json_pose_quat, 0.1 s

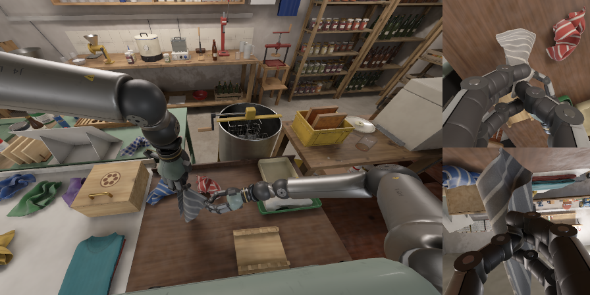R 399 13 148, 0 95 -31, -100 0 0, 0, tips 0 -3 145, 23 -1 144, 0 11 148, -23 -3 145. L 398 93 341, -1 0 -100, 86 -50 -1, 0, tips 0 7 145, 23 5 144, 0 -10 149, -23 4 144. Base. Camera 135 -10 778, 68 -7 -73, -11 -99 0
{"right": {"position": [0.399, 0.013, 0.148], "rotation": [0.415, -0.573, 0.571, 0.416], "gripper": 0.000, "thumb": [0.000, -0.003, 0.145], "index": [0.023, -0.001, 0.144], "middle": [0.000, 0.011, 0.148], "ring": [-0.023, -0.003, 0.145]}, "left": {"position": [0.398, 0.093, 0.341], "rotation": [0.002, -0.867, -0.498, 0.002], "gripper": 0.000, "thumb": [0.000, 0.007, 0.145], "index": [0.023, 0.005, 0.144], "middle": [0.000, -0.010, 0.149], "ring": [-0.023, 0.004, 0.144]}, "base": [0.000, 0.000, 0.000]}

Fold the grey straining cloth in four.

{"right": {"thumb": [0.000, 0.008, 0.140], "index": [0.023, -0.001, 0.145], "middle": [0.000, 0.000, 0.144], "ring": [-0.023, -0.004, 0.144]}, "left": {"thumb": [0.000, -0.004, 0.140], "index": [0.023, 0.006, 0.144], "middle": [0.000, 0.003, 0.144]}}
